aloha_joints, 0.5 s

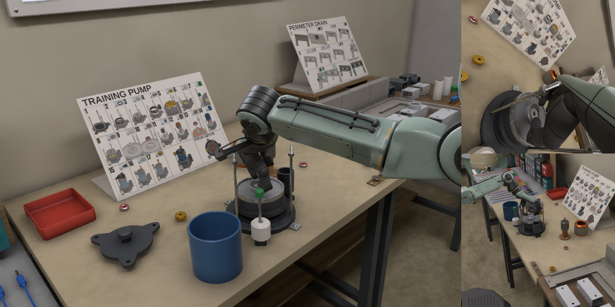R joints -22 -9 106 -35 -75 36, 485 37 89, -5 -27 -96, 96 -29 3, 18, tips 22 30 129, 23 82 131, 8 52 88, -13 48 78. Torso joints 820. Base. Camera -148 509 516, 78 -48 -40, -55 -83 -6
[-0.377, -0.161, 1.856, -0.616, -1.310, 0.630, 0.16, 0.022, 0.030, 0.129, 0.023, 0.082, 0.131, 0.008, 0.052, 0.088, -0.013, 0.048, 0.078, 0.820, 0.000, 0.000, 0.000]

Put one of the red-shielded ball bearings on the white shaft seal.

[-0.378, -0.138, 2.056, -0.594, -1.493, 0.502, 0.14, 0.022, 0.031, 0.129, 0.023, 0.082, 0.131, 0.008, 0.052, 0.089, -0.013, 0.048, 0.079, 0.820, 0.000, 0.000, 0.000]
